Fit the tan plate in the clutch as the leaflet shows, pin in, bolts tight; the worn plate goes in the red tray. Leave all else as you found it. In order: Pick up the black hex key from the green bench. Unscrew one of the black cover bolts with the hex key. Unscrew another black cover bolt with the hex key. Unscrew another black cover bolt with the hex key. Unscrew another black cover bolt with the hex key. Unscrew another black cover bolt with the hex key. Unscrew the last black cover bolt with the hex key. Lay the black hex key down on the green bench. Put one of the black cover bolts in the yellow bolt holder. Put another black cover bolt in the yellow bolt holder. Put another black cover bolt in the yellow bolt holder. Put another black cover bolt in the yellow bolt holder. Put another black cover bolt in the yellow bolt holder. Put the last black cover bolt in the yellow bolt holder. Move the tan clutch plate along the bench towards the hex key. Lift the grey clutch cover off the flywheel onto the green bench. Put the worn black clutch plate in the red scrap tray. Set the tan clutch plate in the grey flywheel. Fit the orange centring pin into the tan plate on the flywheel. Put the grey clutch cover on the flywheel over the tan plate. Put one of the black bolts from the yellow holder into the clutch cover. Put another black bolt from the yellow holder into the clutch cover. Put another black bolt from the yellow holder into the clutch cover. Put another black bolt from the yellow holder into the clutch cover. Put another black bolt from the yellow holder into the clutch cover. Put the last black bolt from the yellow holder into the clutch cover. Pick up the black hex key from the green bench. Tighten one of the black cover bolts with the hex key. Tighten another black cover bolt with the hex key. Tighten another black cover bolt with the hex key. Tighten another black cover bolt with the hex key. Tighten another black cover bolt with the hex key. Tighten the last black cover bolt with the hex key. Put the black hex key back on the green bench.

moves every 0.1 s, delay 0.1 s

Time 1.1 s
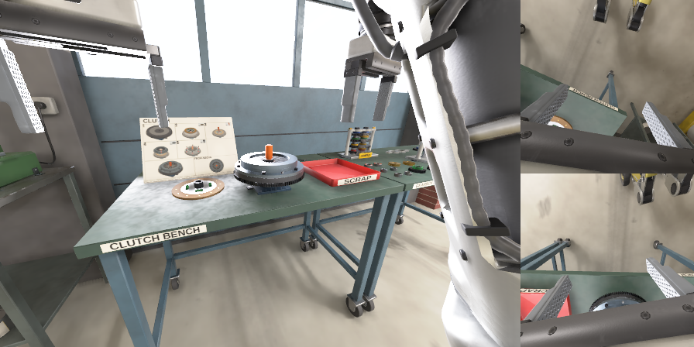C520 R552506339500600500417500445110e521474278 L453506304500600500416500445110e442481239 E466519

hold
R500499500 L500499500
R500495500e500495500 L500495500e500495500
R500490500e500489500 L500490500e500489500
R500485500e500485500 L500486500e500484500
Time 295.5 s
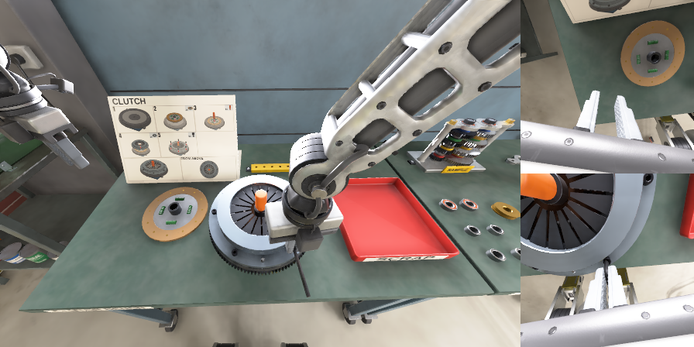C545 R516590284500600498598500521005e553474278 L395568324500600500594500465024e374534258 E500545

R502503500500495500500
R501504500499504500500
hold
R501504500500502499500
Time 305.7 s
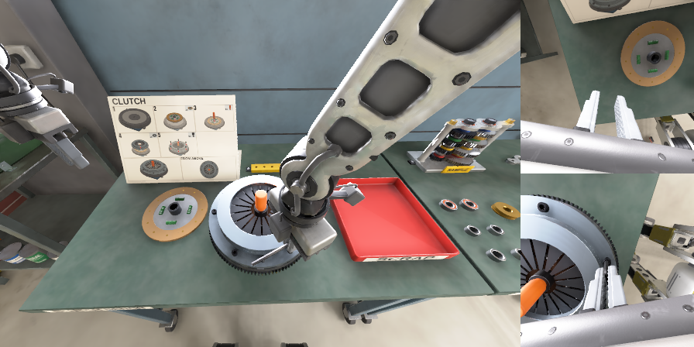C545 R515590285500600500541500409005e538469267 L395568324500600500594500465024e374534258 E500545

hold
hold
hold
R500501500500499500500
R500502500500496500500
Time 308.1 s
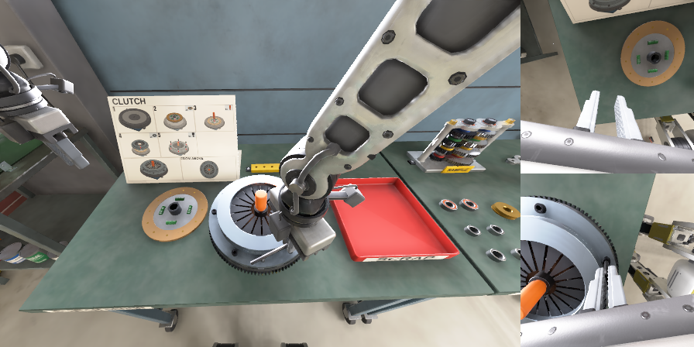C545 R514590285500600500542500409005e538469267 L395568324500600500594500465024e374534258 E500545

R500501499500488500500
R501501499500486500500
R501501499500485500500
R501501499500485500500
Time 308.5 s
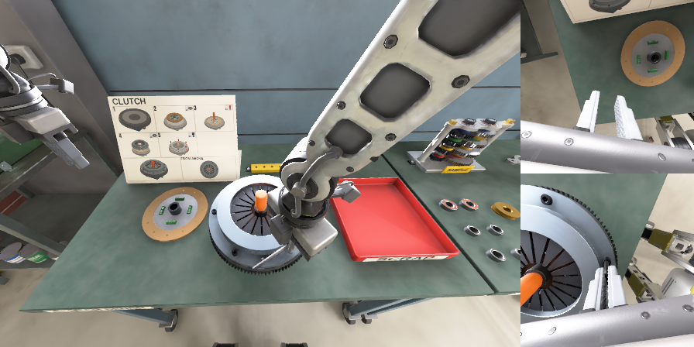C545 R515590285499600501557501418005e539469268 L395568324500600500594500465024e374534258 E500545

R501501499499485500500
R501501499499485500500
R500501499500486500500
R500501498500486500500
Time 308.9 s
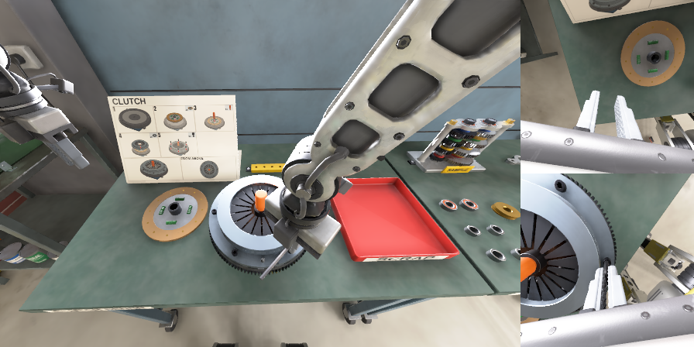C545 R515590285499600500574501433005e541470269 L395568324500600500594500465024e374534258 E500545

R501501498500485500500
R501501499499485500500
R501501499499485500500
R501501499500485500500
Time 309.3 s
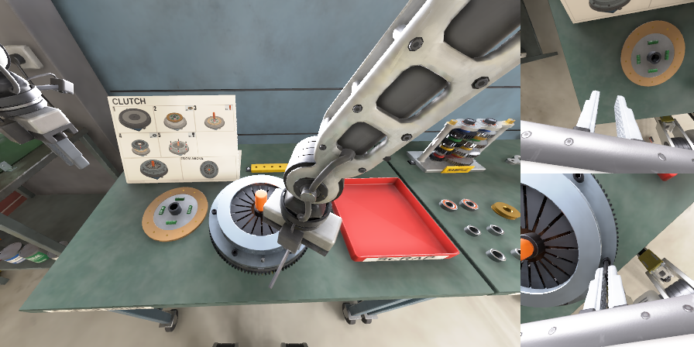C545 R515590285500600500587500451005e543470271 L395568324500600500594500465024e374534258 E500545

R501501499500485500500
R501501499499485500500
R501501499499486500500
R501501499500486500500
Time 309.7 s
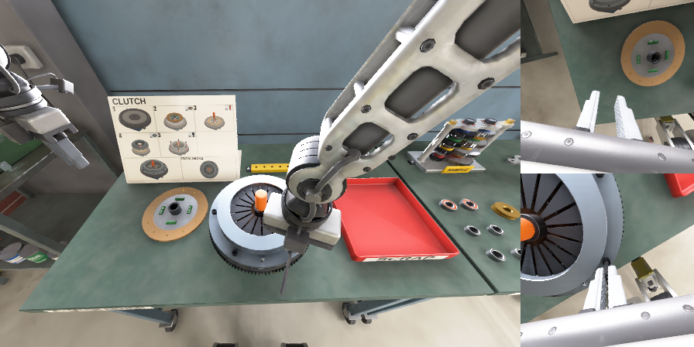C545 R516590284499600500596500472005e546471273 L395568324500600500594500465024e374534258 E500545

R501502499500485500500
R501502499499485500500e510504508
R501502499499485500500
R501502499500485500500
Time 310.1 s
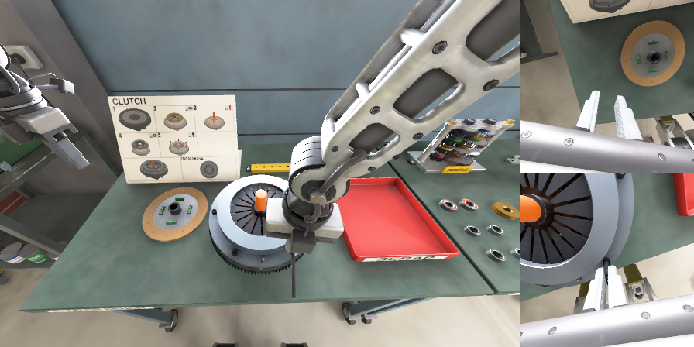C545 R516590284500600500600500494005e549472274 L395568324500600500594500465024e374534258 E500545

R501502499500485500500
R501502499499485500500
R501502500499486500500
R501500500499486500500
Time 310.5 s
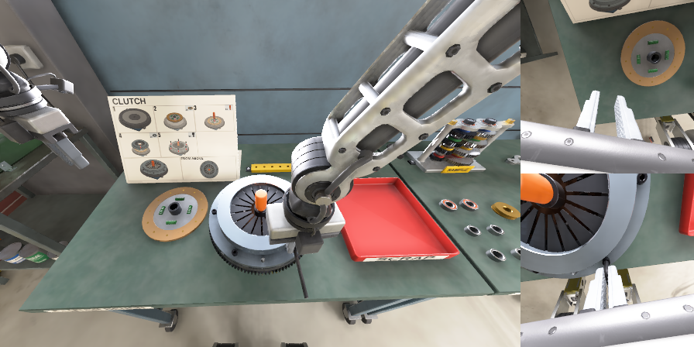C545 R516591284500600500599500517005e551473276 L395568324500600500594500465024e374534258 E500545

R501500500500487500500
R501501500500495500500
R500501500500504500500
R500500500500505500500
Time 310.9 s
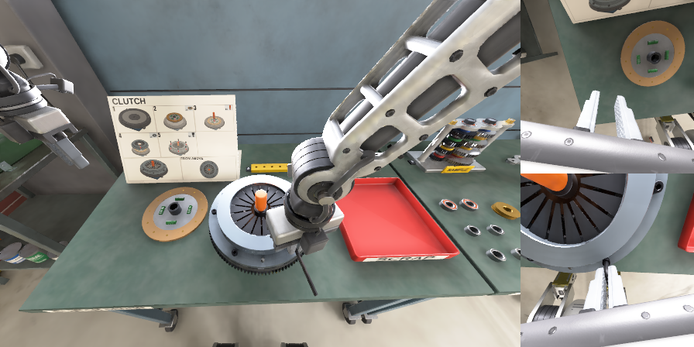C545 R517591284500600500596501530005e553474277 L395568324500600500594500465024e374534258 E500545

R500500500
hold
hold
R500496500500502500500
